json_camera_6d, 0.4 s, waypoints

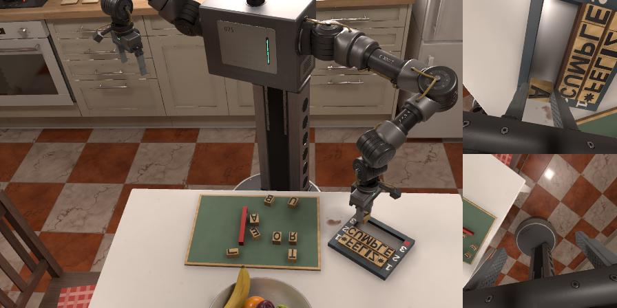R -323 -294 1594, 10 74 66, -66 -45 60, 110. L 415 188 1514, 10 74 66, -69 53 -49, 35. Camera 1999, -10 -74 -66
{"right": {"position": [-0.323, -0.294, 1.594], "rotation": [-0.748, 0.497, -0.439, -0.656, -0.452, 0.604], "gripper": 0.110}, "left": {"position": [0.415, 0.188, 1.514], "rotation": [0.715, 0.410, -0.566, -0.692, 0.532, -0.488], "gripper": 0.035}}

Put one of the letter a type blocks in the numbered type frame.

{"right": {"position": [-0.324, -0.294, 1.594], "rotation": [-0.748, 0.497, -0.439, -0.656, -0.453, 0.604], "gripper": 0.110}, "left": {"position": [0.417, 0.193, 1.519], "rotation": [0.718, 0.408, -0.563, -0.688, 0.535, -0.490], "gripper": 0.029}}
